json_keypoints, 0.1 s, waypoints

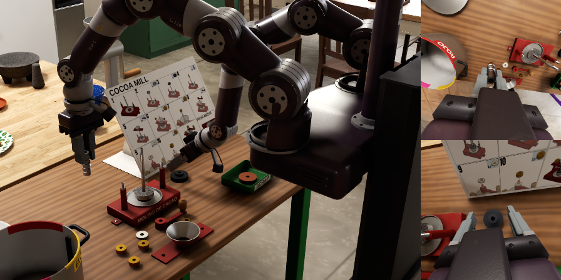R 557 -47 923, 71 6 -70, 8 -100 -1, 72. L 513 336 1117, 0 0 -100, -2 -100 0, 20. Base. Camera -499 1088 1786, 57 -69 -45, -77 -64 0
{"right": {"points": [471.5, -54.7, 1007.8, 552.7, -1.2, 923.7, 560.4, -93.1, 923.2]}, "left": {"points": [513.2, 336.1, 1237.1, 512.8, 316.5, 1117.0, 513.5, 356.3, 1117.1]}, "base": [0.0, 0.0, 0.000]}

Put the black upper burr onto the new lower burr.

{"right": {"points": [478.8, -54.7, 973.1, 560.2, -1.9, 888.8, 567.0, -93.8, 888.1]}, "left": {"points": [513.1, 337.0, 1236.8, 513.1, 320.6, 1116.9, 513.8, 352.6, 1116.8]}, "base": [-0.1, 0.1, 0.001]}
